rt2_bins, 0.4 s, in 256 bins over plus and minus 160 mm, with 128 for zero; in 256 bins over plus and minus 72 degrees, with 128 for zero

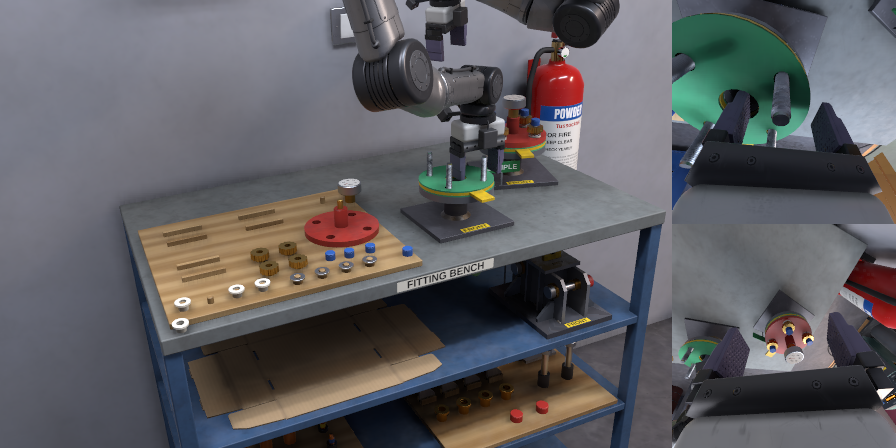R 417 -243 292, 10 -13 -99, 43 -89 16, 94. L 137 -125 103, 0 0 -100, -8 -100 0, 74. Base. Camera -942 685 609, 83 -37 -42, -44 -90 -6

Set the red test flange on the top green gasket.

0 128 128 128 128 128 128 0 129 134 158 128 128 128 125 128 128 128
